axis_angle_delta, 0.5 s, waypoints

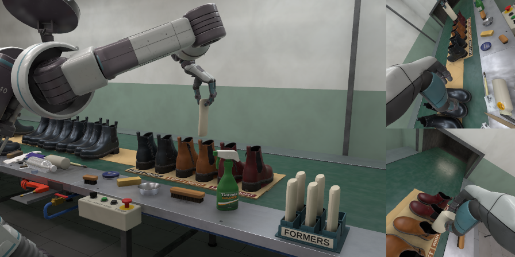R 744 -202 1124, 8 8 -99, 18 -98 -6, 22, tips 21 36 152, 30 79 154, 6 78 154. L 444 539 1062, 20 17 -96, -67 74 -1, 60, tips 21 -17 153, 30 -98 155, 6 -98 154. Base. Camera -403 -1236 1253, 71 68 -16, 69 -72 1

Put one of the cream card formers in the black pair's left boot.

right position: -1.6 20.9 -0.1; rotation: 0.81 0.54 0.25 0.4; gripper: 0.8; thumb: 0.1 1.2 -0.3; index: 0.0 -0.8 -0.2; middle: 0.0 -0.3 -0.1
left position: 0.0 0.0 0.0; rotation: -0.76 -0.64 -0.08 0.1; gripper: 6.0; thumb: 0.0 0.0 0.0; index: 0.0 0.0 0.0; middle: 0.0 0.0 0.0
base: 0.0 0.0 0.0
